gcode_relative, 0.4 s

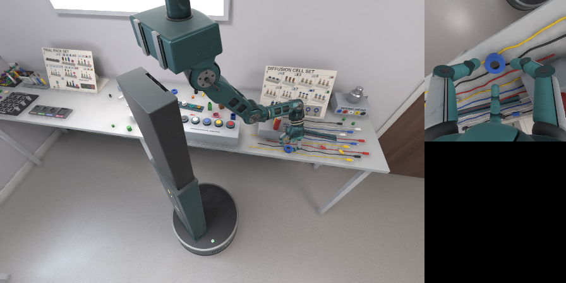R 503 -214 54, 0 0 -100, 34 94 0, 63, tips 0 -40 153, 34 20 152, -34 20 153. Base. Camera -263 -488 986, 38 49 -79, 77 -64 -3

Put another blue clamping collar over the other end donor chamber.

G91 G1 X-0.5 Y0.0 Z-1.9 A0.0 B0.0 C0.0 S62.7
